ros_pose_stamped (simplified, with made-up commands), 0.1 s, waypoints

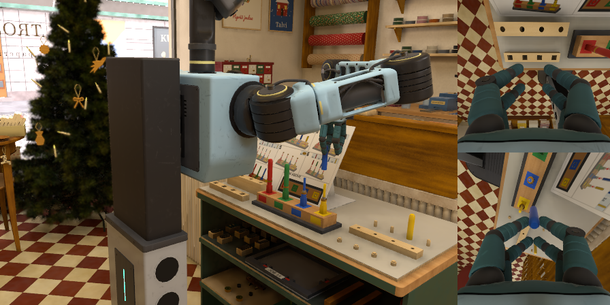R 435 -98 234, 0 -1 -100, 92 40 0, 11, tips 18 -13 131, 19 14 131, -19 7 128, -19 -9 129. L 371 281 195, 0 -1 -100, 0 -100 1, 30, tips 18 23 131, 19 -23 131, -19 -23 131, -19 23 131. Base. Camera -482 -801 481, 59 77 -23, 79 -61 1
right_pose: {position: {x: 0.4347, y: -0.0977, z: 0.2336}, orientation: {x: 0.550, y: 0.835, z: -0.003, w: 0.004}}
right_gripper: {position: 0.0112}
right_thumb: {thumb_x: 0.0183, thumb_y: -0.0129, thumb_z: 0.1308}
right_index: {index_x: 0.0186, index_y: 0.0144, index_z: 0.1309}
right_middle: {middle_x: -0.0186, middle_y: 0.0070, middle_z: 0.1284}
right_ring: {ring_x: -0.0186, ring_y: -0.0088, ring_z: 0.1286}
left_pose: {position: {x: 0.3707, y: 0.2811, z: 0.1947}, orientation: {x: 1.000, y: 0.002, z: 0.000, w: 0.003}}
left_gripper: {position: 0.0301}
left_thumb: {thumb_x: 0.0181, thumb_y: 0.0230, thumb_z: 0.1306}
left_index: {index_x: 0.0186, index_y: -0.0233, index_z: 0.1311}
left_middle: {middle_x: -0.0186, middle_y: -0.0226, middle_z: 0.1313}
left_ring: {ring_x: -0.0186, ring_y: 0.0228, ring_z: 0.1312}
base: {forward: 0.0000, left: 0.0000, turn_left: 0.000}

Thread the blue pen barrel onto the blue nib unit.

right_pose: {position: {x: 0.4169, y: -0.0473, z: 0.2308}, orientation: {x: 0.283, y: 0.959, z: 0.001, w: 0.000}}
right_gripper: {position: 0.0000}
right_thumb: {thumb_x: 0.0183, thumb_y: -0.0081, thumb_z: 0.1299}
right_index: {index_x: 0.0186, index_y: 0.0084, index_z: 0.1289}
right_middle: {middle_x: -0.0186, middle_y: 0.0090, middle_z: 0.1294}
right_ring: {ring_x: -0.0186, ring_y: -0.0103, ring_z: 0.1287}
left_pose: {position: {x: 0.3707, y: 0.2810, z: 0.1947}, orientation: {x: 1.000, y: 0.000, z: 0.000, w: 0.000}}
left_gripper: {position: 0.0309}
left_thumb: {thumb_x: 0.0181, thumb_y: 0.0248, thumb_z: 0.1307}
left_index: {index_x: 0.0186, index_y: -0.0233, index_z: 0.1312}
left_middle: {middle_x: -0.0186, middle_y: -0.0224, middle_z: 0.1312}
left_ring: {ring_x: -0.0186, ring_y: 0.0231, ring_z: 0.1312}
base: {forward: 0.0000, left: 0.0000, turn_left: -0.001}
